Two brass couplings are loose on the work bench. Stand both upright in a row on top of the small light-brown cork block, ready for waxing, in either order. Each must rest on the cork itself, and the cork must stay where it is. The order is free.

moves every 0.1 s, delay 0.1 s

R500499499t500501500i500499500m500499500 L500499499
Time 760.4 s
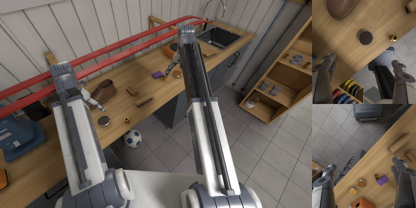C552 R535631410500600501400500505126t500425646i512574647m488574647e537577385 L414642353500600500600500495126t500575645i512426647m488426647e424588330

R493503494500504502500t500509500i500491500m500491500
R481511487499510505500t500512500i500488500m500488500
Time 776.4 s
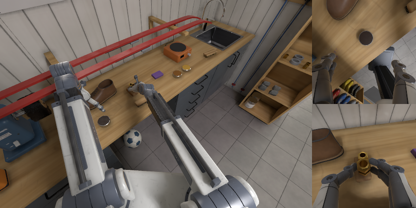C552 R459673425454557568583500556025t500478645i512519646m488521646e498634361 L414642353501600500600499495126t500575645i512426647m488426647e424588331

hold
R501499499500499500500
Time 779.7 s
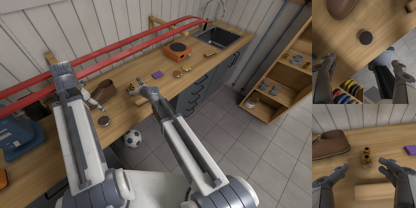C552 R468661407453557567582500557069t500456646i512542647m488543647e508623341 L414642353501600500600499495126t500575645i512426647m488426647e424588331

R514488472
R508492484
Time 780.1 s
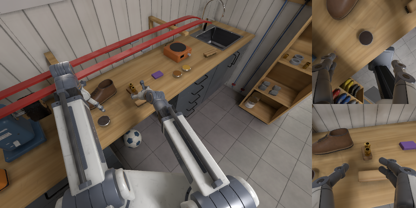C552 R473657397453557567582500557070t500456646i512543647m488543647e512621333 L414642353501600500600499495126t500575645i512426647m488426647e424588331

hold
hold
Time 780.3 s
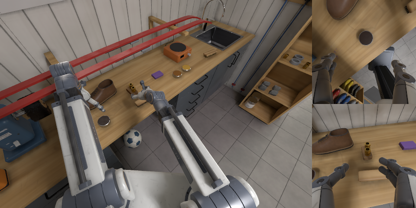C552 R473657398453557567582500557070t500456646i512543647m488543647e512621333 L414642353501600500600499495126t500575645i512426647m488426647e424588331

hold
hold
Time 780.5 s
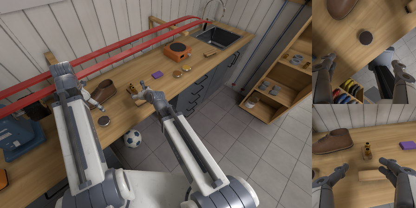C552 R473657397453557567582500557070t500456646i512543647m488543647e512621333 L414642353501600500600499495126t500575645i512426647m488426647e424588331

hold
hold
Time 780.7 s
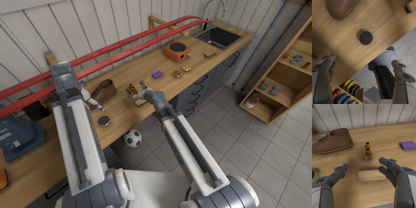C552 R473658397453557567582500557070t500456646i512543647m488543647e512621333 L414642353501600500600499495126t500575645i512426647m488426647e424588331

hold
R501499499
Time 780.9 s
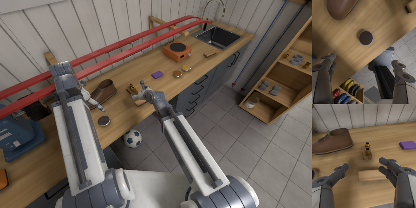C552 R473658397453557567582500557070t500456646i512543647m488543647e512621333 L414642353501600500600499495126t500575645i512426647m488426647e424588331

hold
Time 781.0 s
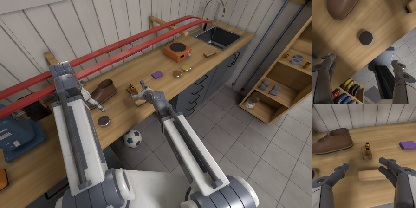C552 R473658397453557567582500557070t500456646i512543647m488543647e512621333 L414642353501600500600499495126t500575645i512426647m488426647e424588331

hold
R500499499
done
